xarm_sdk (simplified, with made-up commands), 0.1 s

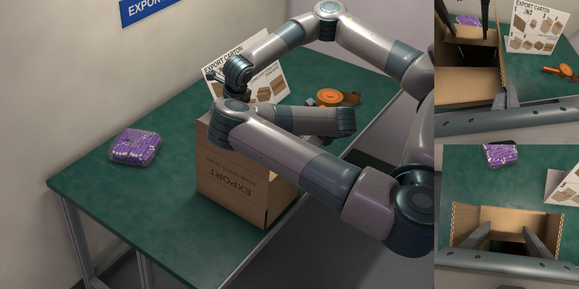R 664 -118 225, 17 -3 -98, -21 -98 0, 90. L 452 -190 232, 57 -36 -74, -17 -93 33, 3. Base. Camera 99 956 1204, 37 -67 -64, -88 -48 0
right.set_servo_cartesian([664.2, -118.3, 225.2, -179.9, -10.1, -11.9])
right.set_gripper_position(595)
left.set_servo_cartesian([451.8, -189.9, 232.2, 156.2, -36.1, 4.1])
left.set_gripper_position(20)
base.move(0.0, 0.0, 0.0)

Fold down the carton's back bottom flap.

right.set_servo_cartesian([665.8, -107.5, 224.1, -179.9, -10.1, -11.5])
right.set_gripper_position(597)
left.set_servo_cartesian([452.5, -189.1, 228.2, 139.8, -31.0, 12.2])
left.set_gripper_position(0)
base.move(-0.1, 0.0, 0.0)
